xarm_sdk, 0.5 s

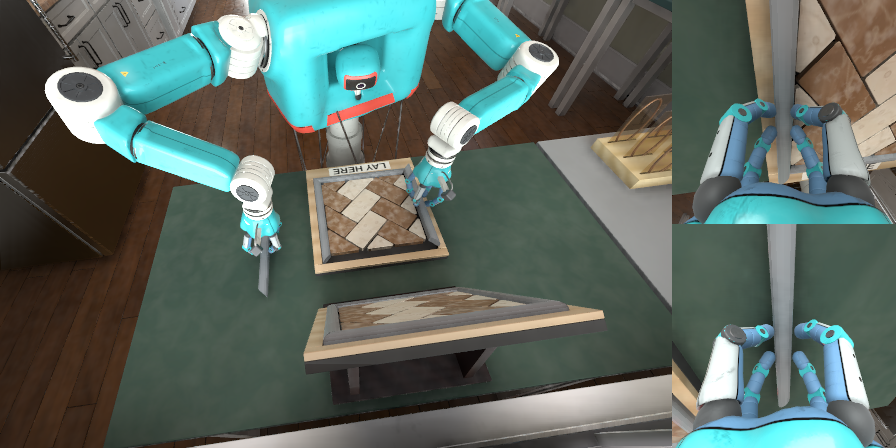R 336 -397 21, -5 -13 -99, -92 -38 10, 34, tips 0 -24 123, 24 0 123, 0 24 124, -24 0 124. L 418 -3 43, -5 -13 -99, 43 -90 10, 25, tips 0 18 122, 20 0 123, 0 -20 122, -19 0 122. Base. Camera 780 -395 629, -54 23 -81, 46 89 -5
right.set_servo_cartesian([335.5, -397.4, 20.7, 174.2, -5.9, -66.8])
right.set_gripper_position(232)
right.move_thumb(0.0, -23.7, 123.2)
right.move_index(24.4, 0.0, 123.1)
right.move_middle(0.0, 24.1, 123.8)
right.move_ring(-23.9, 0.0, 123.5)
left.set_servo_cartesian([417.9, -3.0, 43.1, 174.3, 5.8, 24.8])
left.set_gripper_position(166)
left.move_thumb(0.0, 18.4, 122.0)
left.move_index(19.6, 0.0, 122.8)
left.move_middle(0.0, -19.7, 122.5)
left.move_ring(-18.9, 0.0, 122.3)
base.move(0.0, 0.0, 0.0)

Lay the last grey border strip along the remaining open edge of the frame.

right.set_servo_cartesian([334.9, -397.2, 21.0, 174.3, -5.9, -66.8])
right.set_gripper_position(58)
right.move_thumb(0.0, -9.7, 118.6)
right.move_index(6.5, 0.0, 116.6)
right.move_middle(0.0, 3.8, 116.1)
right.move_ring(-5.2, 0.0, 116.7)
left.set_servo_cartesian([417.7, -5.4, 37.6, 174.3, 5.7, 24.8])
left.set_gripper_position(67)
left.move_thumb(0.0, 10.2, 118.0)
left.move_index(3.7, 0.0, 114.8)
left.move_middle(1.0, -4.7, 115.5)
left.move_ring(-5.8, 0.0, 116.3)
